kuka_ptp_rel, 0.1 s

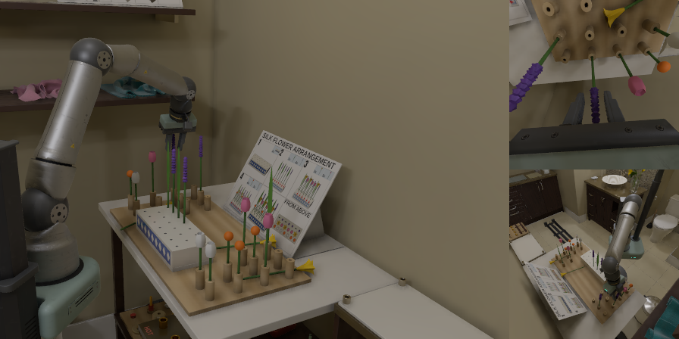R joints 14 22 -5 92 25 58 -75, 593 -103 211, 27 26 -93, -69 72 0, 32. Torso joints 490. Camera -920 -733 670, 93 21 -31, 24 -97 4

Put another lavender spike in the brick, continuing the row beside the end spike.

; hold
